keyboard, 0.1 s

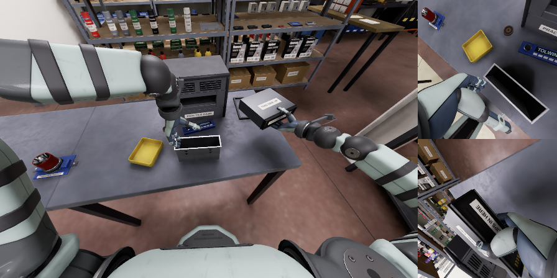R 280 385 445, -47 -29 83, -17 96 23, 47, tips 13 25 103, 25 85 105, 4 85 105, -11 85 103. L -74 378 311, 62 78 5, 78 -62 8, 81, tips 13 11 103, 17 -88 105, 3 -90 106, -11 -90 102. Base. Camera 567, 0 79 61, 100 0 0

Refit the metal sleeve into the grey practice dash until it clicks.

R> x16 L> d1 f1 w2 i2 e7 j2
